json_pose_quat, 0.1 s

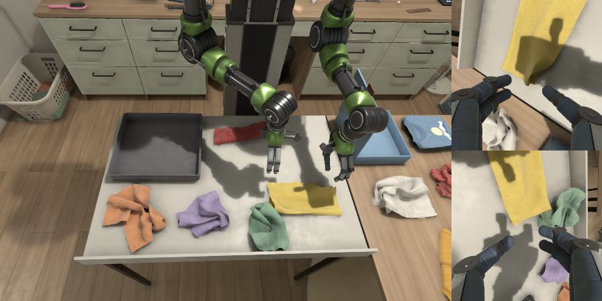R 389 24 106, 53 0 -85, 84 -17 52, 34, tips 0 -26 145, 12 25 146, -12 25 146. L 415 237 101, 44 1 -90, -86 -26 -43, 44, tips 0 31 145, 12 -30 146, -12 -30 147. Base. Camera 828 -177 868, -55 5 -83, 4 100 3
{"right": {"position": [0.389, 0.024, 0.106], "rotation": [0.178, 0.735, 0.621, 0.208], "gripper": 0.034, "thumb": [0.000, -0.026, 0.145], "index": [0.012, 0.025, 0.146], "middle": [-0.012, 0.025, 0.146]}, "left": {"position": [0.415, 0.237, 0.101], "rotation": [0.141, -0.774, 0.591, -0.178], "gripper": 0.044, "thumb": [0.000, 0.031, 0.145], "index": [0.012, -0.030, 0.146], "middle": [-0.012, -0.030, 0.147]}, "base": [0.000, 0.000, 0.000]}

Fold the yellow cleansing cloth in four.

{"right": {"position": [0.395, 0.013, 0.107], "rotation": [0.163, 0.770, 0.579, 0.213], "gripper": 0.035, "index": [0.012, 0.024, 0.146]}, "left": {"position": [0.422, 0.227, 0.102], "rotation": [0.106, -0.826, 0.529, -0.162]}}
